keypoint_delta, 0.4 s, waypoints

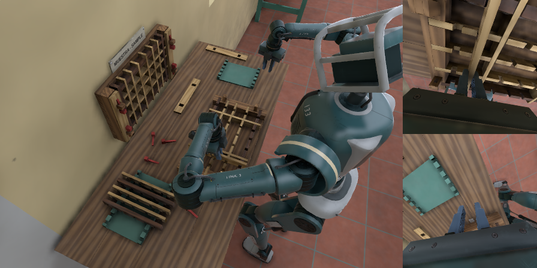R 333 867 1027, 0 100 0, 79 0 -62, 22. L 87 948 576, 24 97 -10, 38 0 92, 9. Base. Camera 1039, 1 81 59, 100 -1 0

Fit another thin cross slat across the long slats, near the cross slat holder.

R500500500 L501502500495501492502501508 B500500500
